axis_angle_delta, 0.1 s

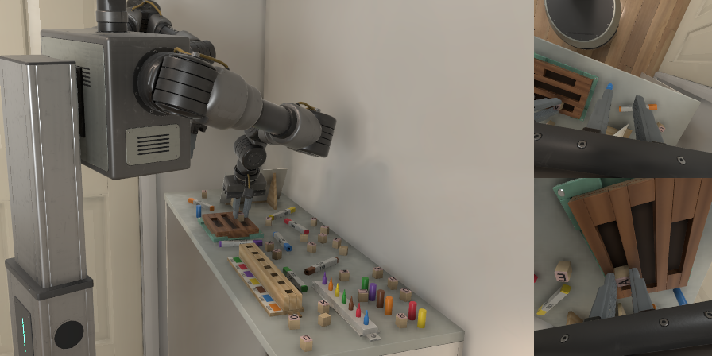R 472 111 42, 12 34 -93, -95 32 0, 19. L 397 281 194, -17 3 -99, 17 99 0, 29. Base. Camera -524 -1244 597, 60 75 -26, 78 -62 3

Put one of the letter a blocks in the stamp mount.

right position: -0.1 0.0 -0.1; gripper: 2.9
left position: 0.0 0.0 0.0
base: 0.0 0.0 0.0
